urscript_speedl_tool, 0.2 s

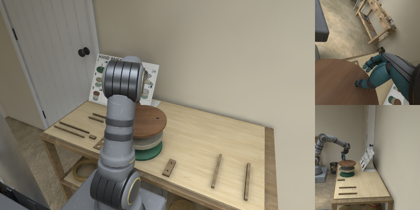R -160 520 689, 8 100 4, -100 8 -5, 32, tips 13 12 105, 21 56 105, 6 56 105. Base. Camera 701, 1 55 84, 100 -2 0

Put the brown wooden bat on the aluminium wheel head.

speedl(in_tool([0.000, 0.000, 0.000, 0.00, 0.00, 0.00]), a=5)
rq_move(121)
set_thumb([0.000, -0.002, -0.005])
set_index([-0.005, 0.032, 0.000])
set_middle([0.000, 0.032, -0.001])
set_base([0.000, 0.000, 0.00])
